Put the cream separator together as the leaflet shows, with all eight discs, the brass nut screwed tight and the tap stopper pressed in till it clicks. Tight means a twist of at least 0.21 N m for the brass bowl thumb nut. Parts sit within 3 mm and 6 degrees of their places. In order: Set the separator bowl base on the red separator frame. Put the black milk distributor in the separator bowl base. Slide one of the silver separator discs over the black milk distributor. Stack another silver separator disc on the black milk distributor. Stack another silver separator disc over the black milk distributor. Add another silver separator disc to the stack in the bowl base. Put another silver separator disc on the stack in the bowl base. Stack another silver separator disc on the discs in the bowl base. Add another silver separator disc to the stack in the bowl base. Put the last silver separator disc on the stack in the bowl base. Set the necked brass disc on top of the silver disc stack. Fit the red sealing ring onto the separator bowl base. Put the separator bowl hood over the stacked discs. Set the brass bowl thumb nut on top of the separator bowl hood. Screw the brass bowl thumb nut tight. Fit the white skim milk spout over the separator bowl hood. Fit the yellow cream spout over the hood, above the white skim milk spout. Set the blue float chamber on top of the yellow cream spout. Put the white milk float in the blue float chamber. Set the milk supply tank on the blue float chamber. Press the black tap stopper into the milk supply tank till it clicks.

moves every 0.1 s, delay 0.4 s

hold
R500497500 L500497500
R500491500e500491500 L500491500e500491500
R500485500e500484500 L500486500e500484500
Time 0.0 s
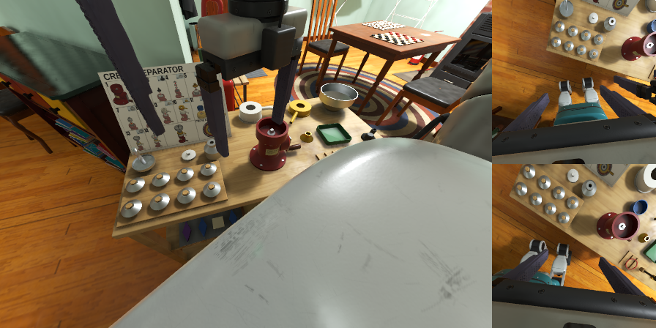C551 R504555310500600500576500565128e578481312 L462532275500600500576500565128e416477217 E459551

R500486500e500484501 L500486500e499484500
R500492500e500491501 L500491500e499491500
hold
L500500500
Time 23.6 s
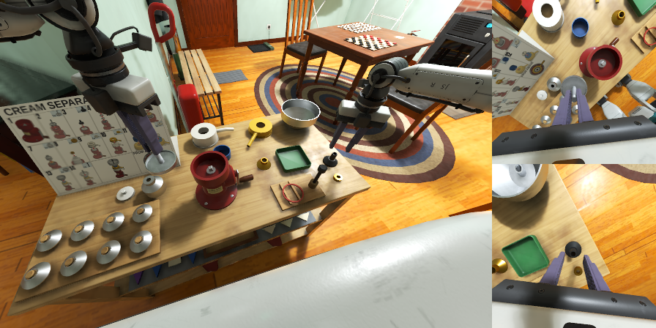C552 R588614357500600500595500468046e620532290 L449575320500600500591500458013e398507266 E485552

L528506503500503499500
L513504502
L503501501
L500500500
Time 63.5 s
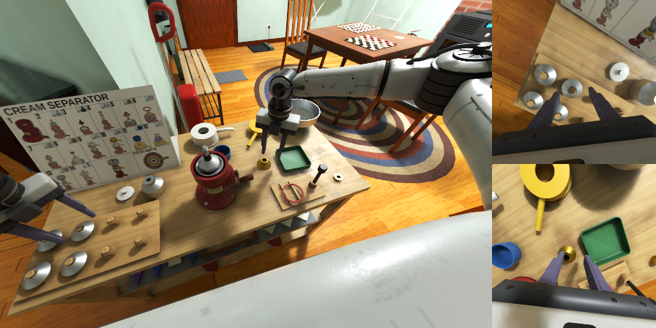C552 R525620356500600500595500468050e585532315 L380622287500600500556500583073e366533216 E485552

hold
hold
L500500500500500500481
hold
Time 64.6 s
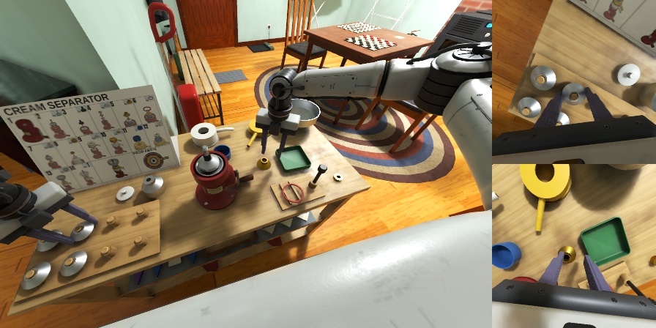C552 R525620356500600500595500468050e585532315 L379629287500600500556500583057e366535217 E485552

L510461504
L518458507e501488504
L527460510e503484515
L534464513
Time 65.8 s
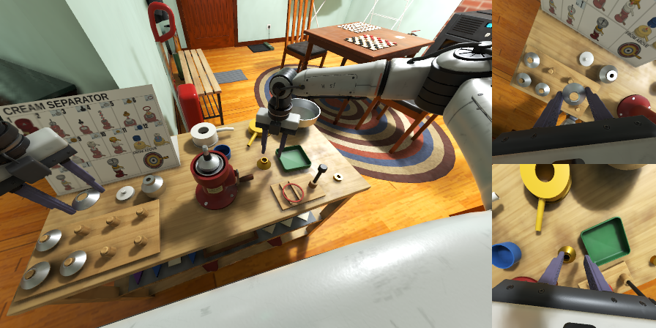C552 R525620356500600500595500468050e585532315 L404594297499600500556500583057e370522230 E485552

L545483518e526486533
L546484518e529487532
L547486518e531489531
L547487518e533490529
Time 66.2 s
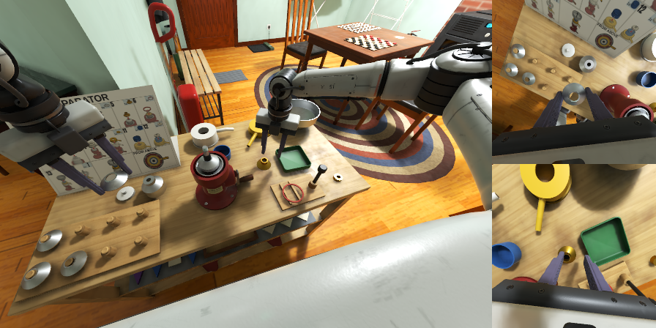C552 R525620356500600500595500468050e585532315 L424585304500600500556501583057e378514245 E485552

L546488518e535491527
L546490518e537493525
L546493518e539495523
L540498515
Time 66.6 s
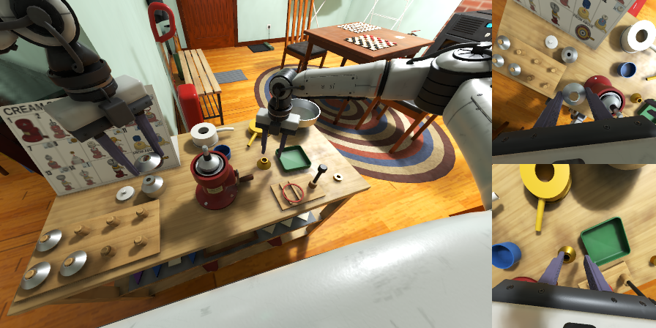C552 R525620356500600500595500468050e585532315 L447577313500600500556501583057e395507263 E485552

L529503512
L517505508
L507503503
hold
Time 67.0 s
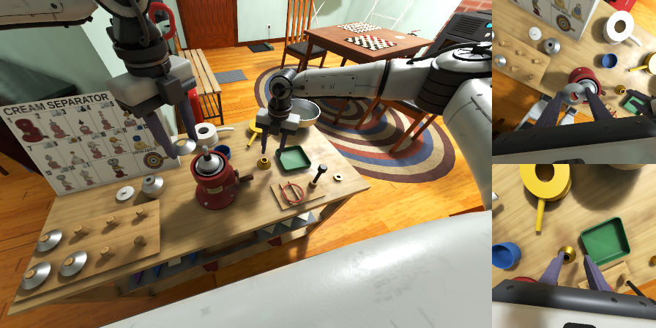C552 R525620356500600500595500468050e585532315 L468573321500600499556501583057e412505274 E485552

hold
hold
L500506500
L499514500
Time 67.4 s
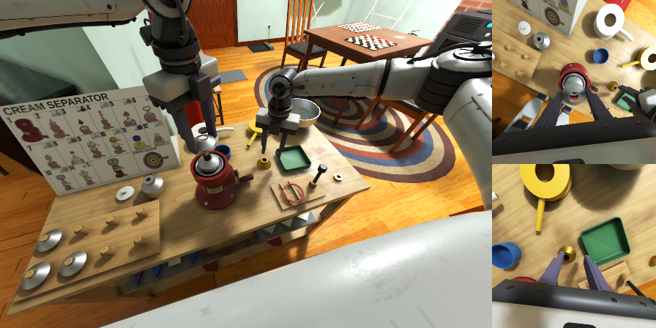C552 R525620356500600500595500468050e585532315 L474574323500600500556500583057e416506276 E485552

L499521500
L499525500
L500526500
L500524500
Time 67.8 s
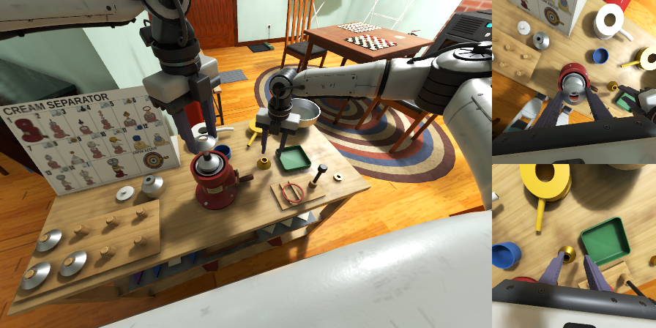C552 R525620356500600500595500468050e585532315 L474576323500600500556500583057e415507276 E485552

L500520499
L500513500
L500506500
L500502500
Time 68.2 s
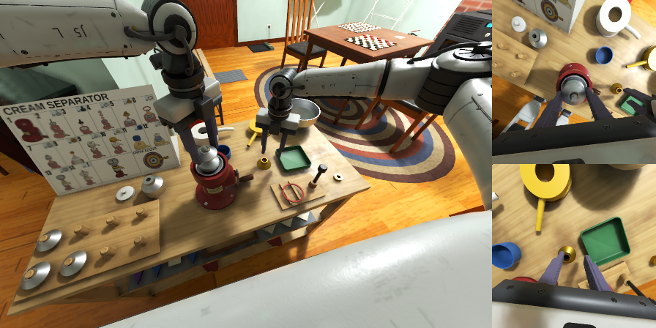C552 R525620356500600500595500468050e585532315 L474585323500600500556500583057e415511278 E485552

hold
hold
L500502500500500500516
hold
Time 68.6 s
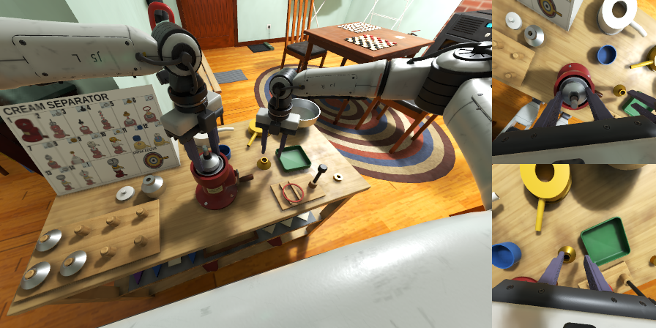C552 R525620356500600500595500468050e585532315 L474591323500600500556500583057e414514279 E485552

hold
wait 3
L500492500
L500480500
L498467498e500482494
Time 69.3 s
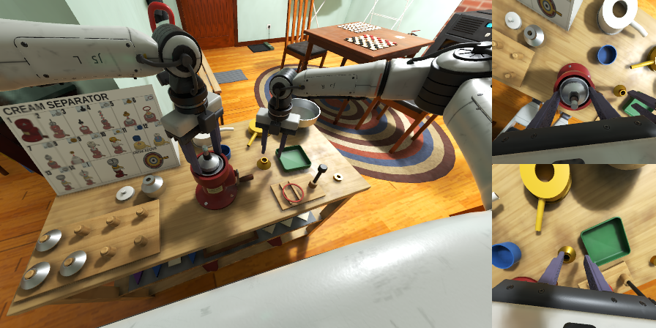C552 R525620356500600500595500468050e585532315 L474592323500600500556500583073e414514278 E485552

L494458496e498478491
L486456491e490479486
L477460485
L468470479
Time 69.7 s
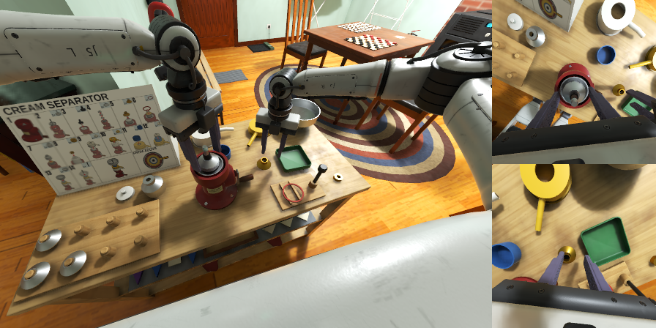C552 R525620356500600500595500468050e585532315 L474586323500600500556500583073e414510277 E485552

L461483474
L457496472
L457505472
L457512472e464508467
